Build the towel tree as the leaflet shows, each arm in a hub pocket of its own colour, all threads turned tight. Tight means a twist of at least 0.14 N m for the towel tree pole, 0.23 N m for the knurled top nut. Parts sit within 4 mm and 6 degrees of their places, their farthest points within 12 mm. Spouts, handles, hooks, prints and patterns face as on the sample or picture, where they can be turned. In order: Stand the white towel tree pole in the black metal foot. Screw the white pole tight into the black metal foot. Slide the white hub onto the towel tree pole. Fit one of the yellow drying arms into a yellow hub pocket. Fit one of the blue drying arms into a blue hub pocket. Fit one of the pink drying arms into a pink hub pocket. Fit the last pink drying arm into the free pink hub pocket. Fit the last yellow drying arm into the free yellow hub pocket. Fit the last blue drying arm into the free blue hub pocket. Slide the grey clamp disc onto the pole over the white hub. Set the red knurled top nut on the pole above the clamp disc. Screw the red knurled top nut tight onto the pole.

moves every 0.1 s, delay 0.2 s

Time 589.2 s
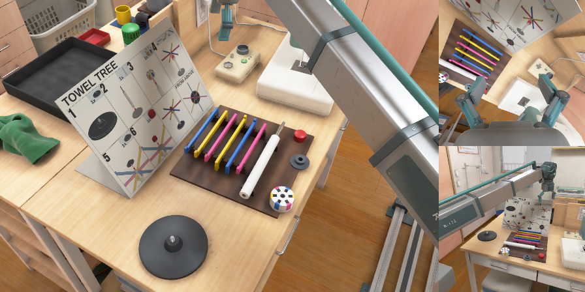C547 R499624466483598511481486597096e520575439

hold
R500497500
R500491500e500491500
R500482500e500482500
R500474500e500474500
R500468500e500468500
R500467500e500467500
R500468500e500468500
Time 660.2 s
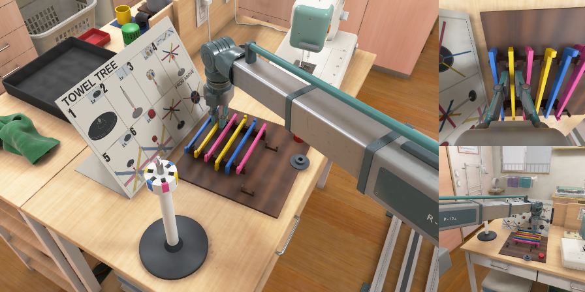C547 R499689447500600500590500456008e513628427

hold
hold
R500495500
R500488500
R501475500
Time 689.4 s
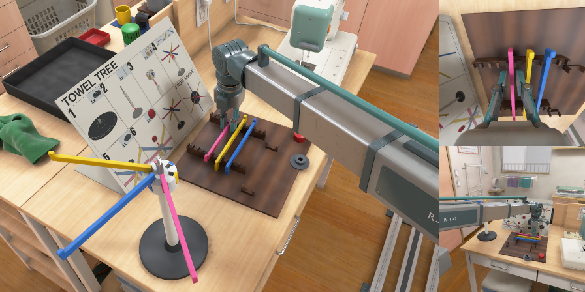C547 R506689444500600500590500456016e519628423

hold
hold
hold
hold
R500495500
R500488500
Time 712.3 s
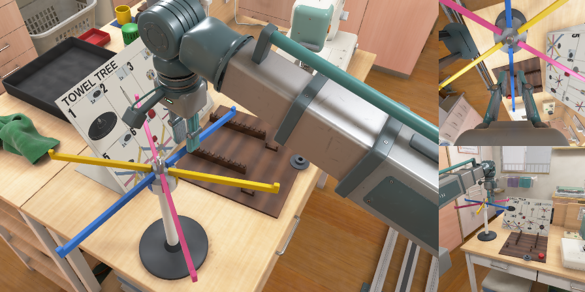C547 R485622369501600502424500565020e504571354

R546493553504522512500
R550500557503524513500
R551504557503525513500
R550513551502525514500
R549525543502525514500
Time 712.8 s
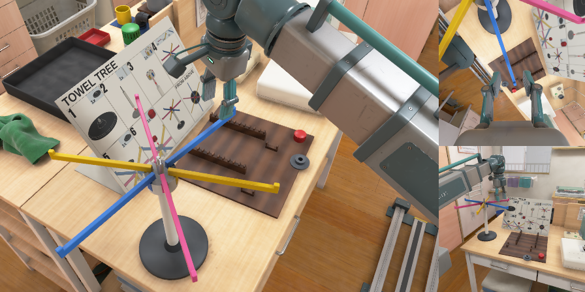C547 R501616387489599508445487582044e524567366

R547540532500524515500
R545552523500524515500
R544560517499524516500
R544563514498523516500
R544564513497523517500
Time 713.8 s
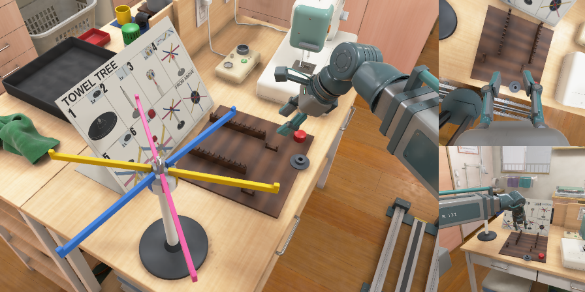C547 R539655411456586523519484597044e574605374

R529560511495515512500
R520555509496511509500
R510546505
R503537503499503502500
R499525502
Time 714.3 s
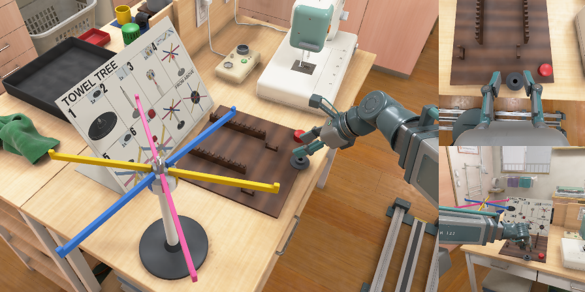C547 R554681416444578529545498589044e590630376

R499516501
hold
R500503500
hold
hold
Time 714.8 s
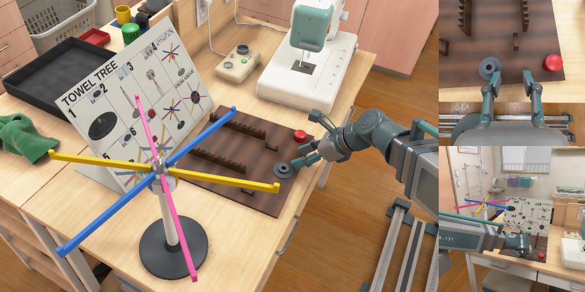C547 R555692417444577530547500588044e591639377

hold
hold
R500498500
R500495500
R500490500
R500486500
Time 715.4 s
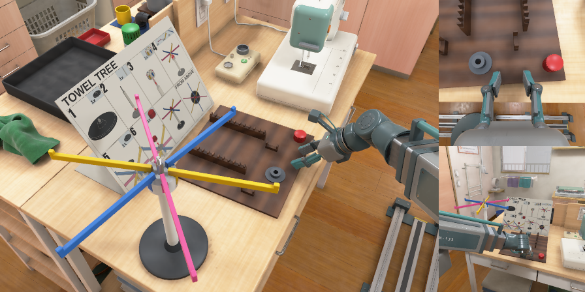C547 R555692417444577530547500588044e591639377

R500484500
R500484500
R500487500
R500490500
hold
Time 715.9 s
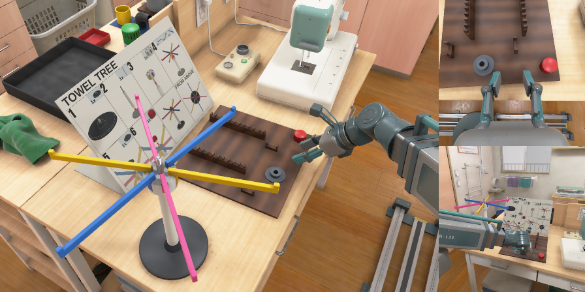C547 R555687417444577530547500588044e591635377

hold
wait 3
R501500499
hold
R502499499
R502499499
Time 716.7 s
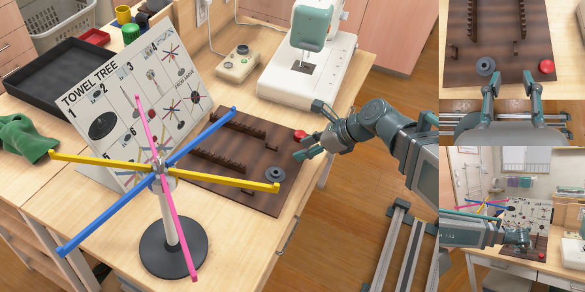C547 R555684417444577530547500588044e591633376

R502499499
R501500499
hold
hold
R496500497500498500500
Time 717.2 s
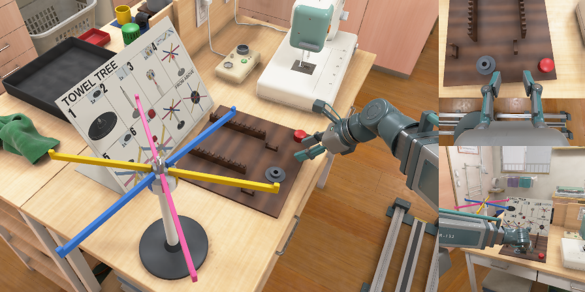C547 R555684416444577530547500588044e592632376

R490500494499496500500
R480500488499492500500
R471500483500489500500
R464500479500486500500
R464500478500486500500
R470500482500488500500
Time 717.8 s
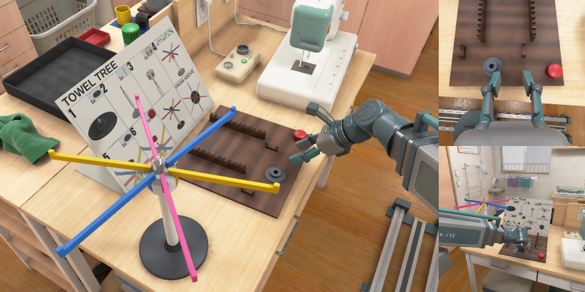C547 R550684413442577525540500592044e588632375

R479500487500492501500
R489500493
R495500497
R499500499500499500500
hold
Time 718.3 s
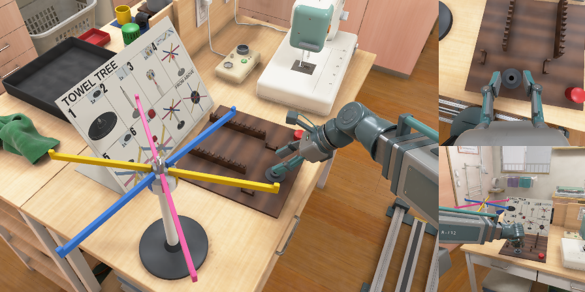C547 R538684406438577516526500597044e580633374

R500500500
hold
R500502500
R499505500
R498511501
R497518501
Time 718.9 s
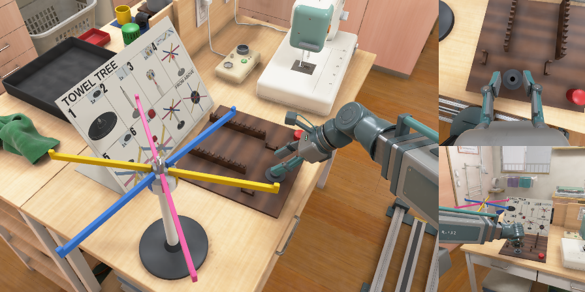C547 R538684406438577516525500597044e580633374

R496520501
R497518501
R498512500
hold
R500502500
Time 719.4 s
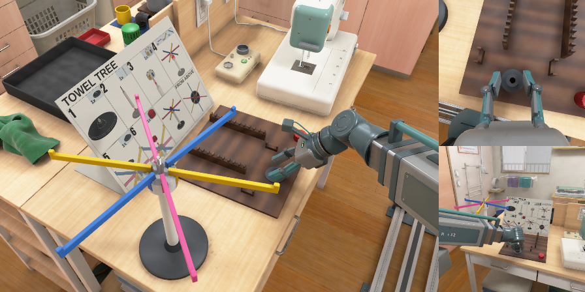C547 R537691406438577516525500597044e579638375

hold
hold
R500500500500500500460
R500500500500500500460
R500500500500500500460
R500500500500500500464
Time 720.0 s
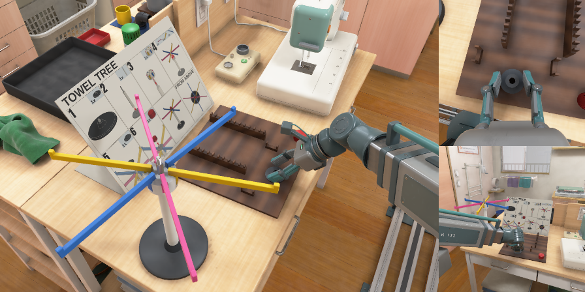C547 R537692406438577516525500597043e579639375

hold
hold
hold
hold
R500495500
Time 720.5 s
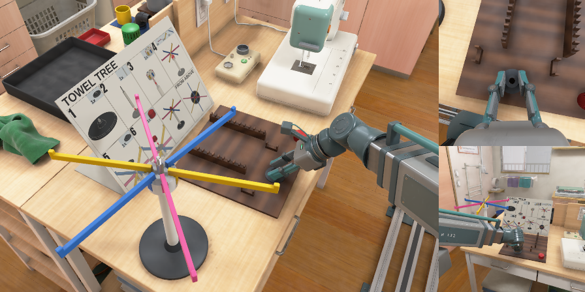C547 R537692406438577516525500597025e579639375

R500489500
R499477500
R496466501
R489453502500499500500
R482445503500498500500
R472440505500497500500
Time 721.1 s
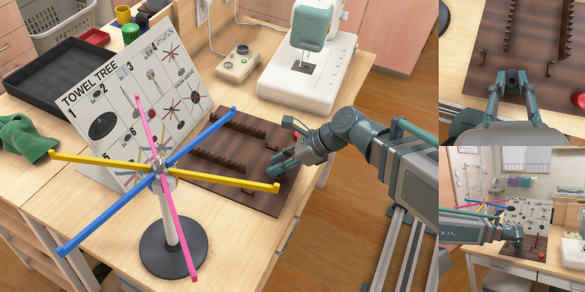C547 R536686406438577516525500597025e579634375

R465438506500496500500
R459437507500495501500
R457436508500495501500
R456436508500495501500
R456436508500495501500
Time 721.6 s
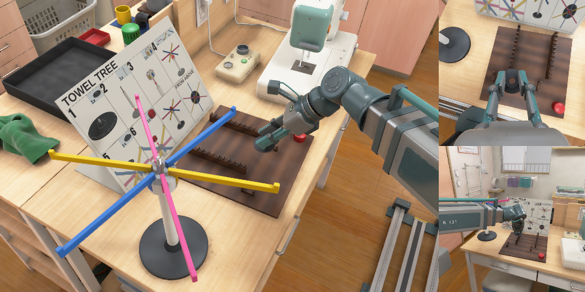C547 R525661408438578513521500598025e569614378

R456438505500495501500
R456441499500494501500
R458448487500494501500
R460456473500494501500
R463465456499495501500
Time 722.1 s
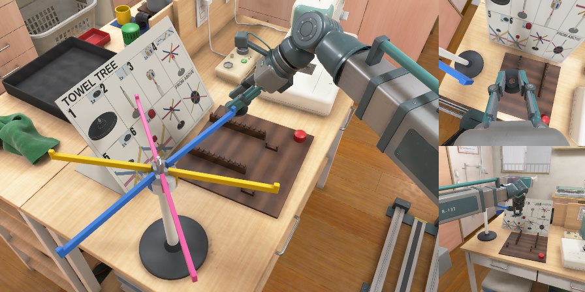C547 R507635410437578509514500599025e554593384

R466472444500495501500
R467477436500495500500
R468479434500495500500
R468479433499495500500
R468479434499494501500
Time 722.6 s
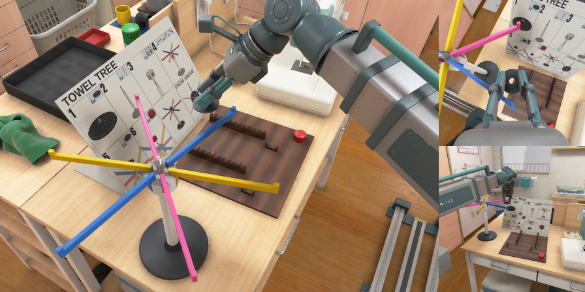C547 R491619393437577504506500600025e542580371

R469482436499494501500
R472486441500495501500
R478492453500496501500
R484497466
R490502480
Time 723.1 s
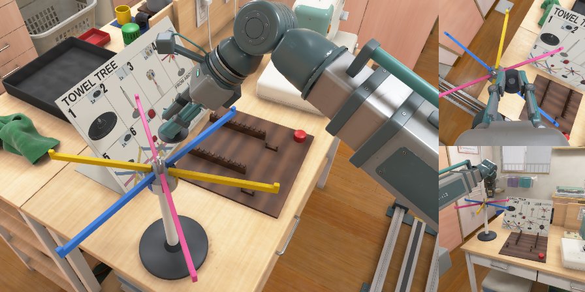C547 R478611365437577499499500600025e532574350

R495505490
hold
hold
hold
hold
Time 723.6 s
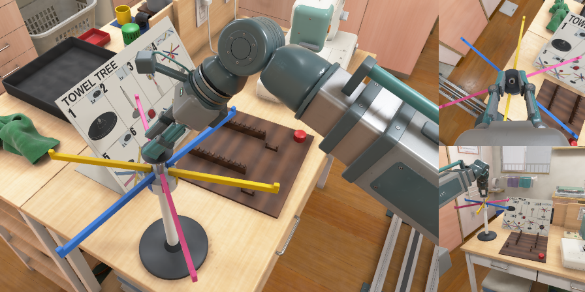C547 R474612355436577498496500600025e529575343

R500501500
hold
R500503500
R499506500
R499511500
R500516500
R500519500
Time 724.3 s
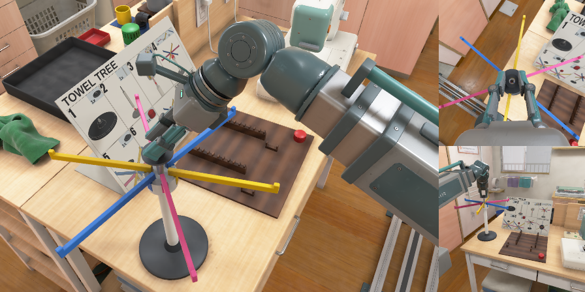C547 R473613355436577498496500600025e529575343

R500521500
R500517500
R500513499
R500507500
hold
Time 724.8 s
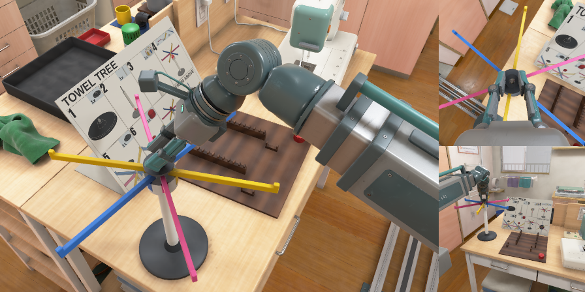C547 R473620355436577497496500600025e529581342

hold
R500502500500500500518
R500501500
hold
hold
hold
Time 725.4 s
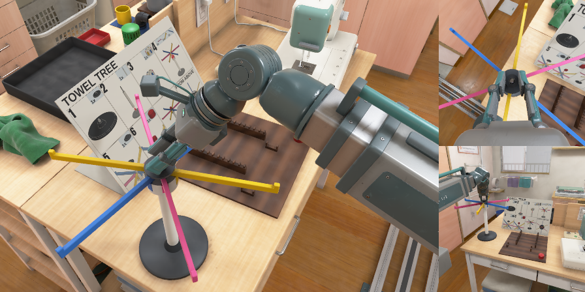C547 R473621355436576498496500600025e530583342

hold
hold
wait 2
R500495500
R501489501
R503481503501498499500
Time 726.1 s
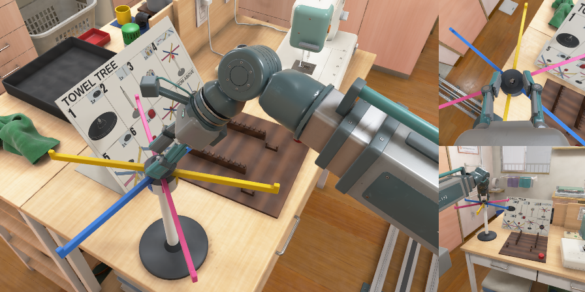C547 R473621355436577498496500600043e530583342

R507476508502497498508
R516478517505494497500
R526484527507490495500
R538496538510486493500
R546506547513483491500
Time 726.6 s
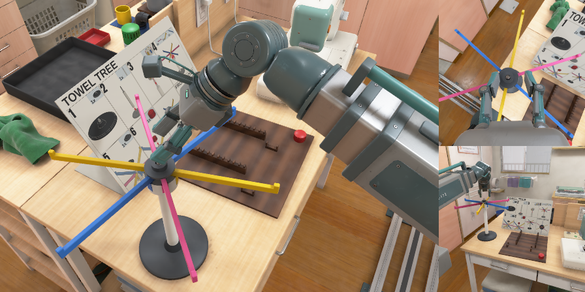C547 R477613359438578498492497600052e530576344

R552514552514480491500
R554517553514479490500
R554517554513478490500
R554517554513478489500
R554517555512478489500
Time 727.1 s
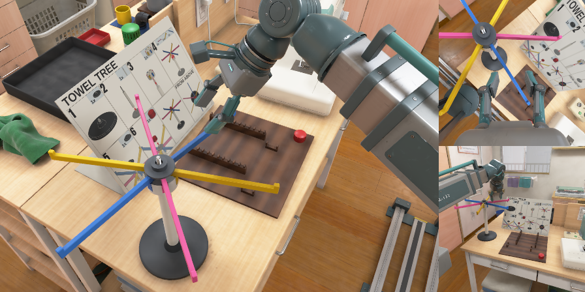C547 R497617379448586497465482592051e541574360

R555517554512478489500
R554518554511477489500
R553519553510477489500
R550526550509477489500
R547534547508476489500
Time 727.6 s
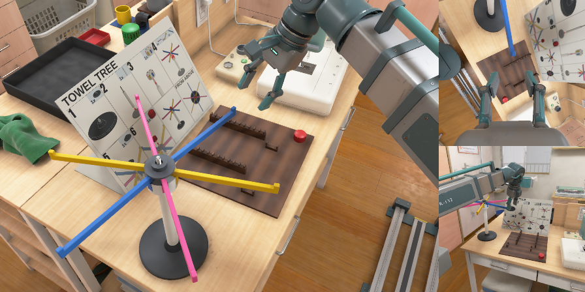C547 R520624402462593498434475571051e552576380

R541544541508476489500
R537553537508475489500
R534559533507475489500
R533563532506475489500
R532564531505475489500
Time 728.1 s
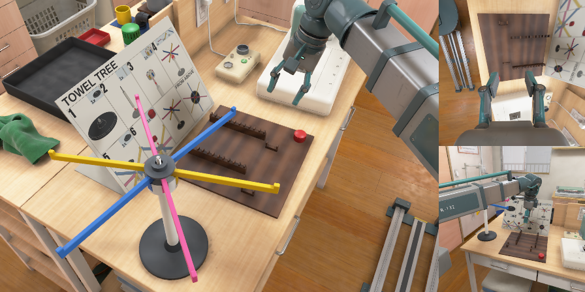C547 R538641421478597499411480540051e560586397

R531564531504475489500
R530563529503476490500
R528561527502478491500
R523556522502482492500
R517548517501486494500
